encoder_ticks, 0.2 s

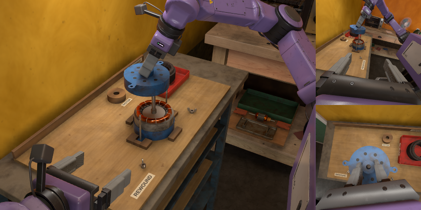R joints 129 50 79 98 68 104 7, 550 -214 229, 43 6 -90, 13 -99 0, 36. L joints 143 54 36 95 37 -84 112, 490 158 221, -11 -95 -28, -99 11 3, 94. Torso joints 619. Camera 243 531 682, 28 -76 -58, -93 -36 2
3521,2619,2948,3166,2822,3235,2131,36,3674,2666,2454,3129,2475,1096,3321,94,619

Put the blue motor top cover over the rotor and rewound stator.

3519,2673,2939,3238,2808,3226,2163,26,3674,2667,2454,3129,2474,1095,3321,94,620
